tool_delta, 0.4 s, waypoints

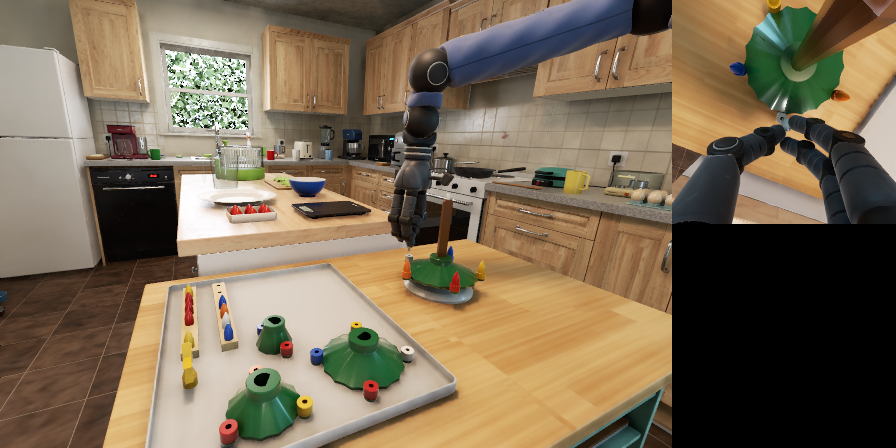R 180 216 713, -3 100 -4, -66 -5 -75, 0, tips 0 -9 176, 15 15 179, -15 6 175. Base. Camera 318, 1 26 97, 100 -3 0

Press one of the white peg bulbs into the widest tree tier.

R499495506493504500500t500509496i500488495m500500500 B500500500
